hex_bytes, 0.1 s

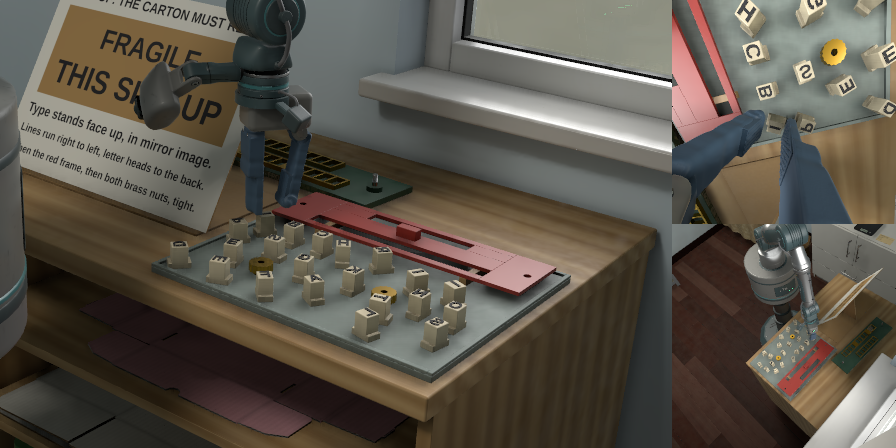R -71 520 1348, 0 100 0, -92 0 -38, 25. Base. Camera 576, 2 37 93, 100 -6 0

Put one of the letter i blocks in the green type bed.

812801827800800800B87800800800
